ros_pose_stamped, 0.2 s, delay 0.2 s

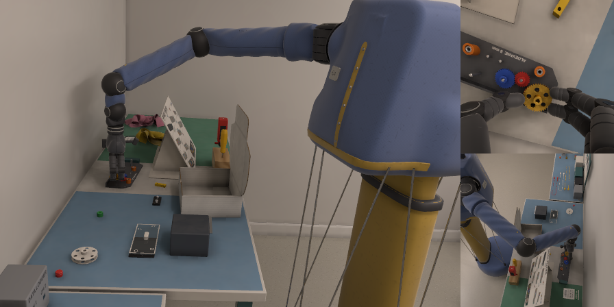R 800 -455 34, -1 -2 -100, -3 100 -2, 39, tips 0 -32 158, 15 30 160, -15 30 160. Camera 839 1090 666, -29 -90 -32, -96 28 8
pose: {position: {x: 0.8001, y: -0.4545, z: 0.0342}, orientation: {x: 0.014, y: -1.000, z: 0.008, w: 0.005}}
gripper: {position: 0.0395}
thumb: {thumb_x: 0.0000, thumb_y: -0.0323, thumb_z: 0.1582}
index: {index_x: 0.0152, index_y: 0.0297, index_z: 0.1602}
middle: {middle_x: -0.0152, middle_y: 0.0295, middle_z: 0.1601}

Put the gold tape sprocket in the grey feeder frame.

pose: {position: {x: 0.7998, y: -0.4544, z: 0.0307}, orientation: {x: 0.014, y: -1.000, z: 0.008, w: 0.005}}
gripper: {position: 0.0244}
thumb: {thumb_x: 0.0000, thumb_y: -0.0282, thumb_z: 0.1568}
index: {index_x: 0.0152, index_y: 0.0261, index_z: 0.1590}
middle: {middle_x: -0.0152, middle_y: 0.0260, middle_z: 0.1589}
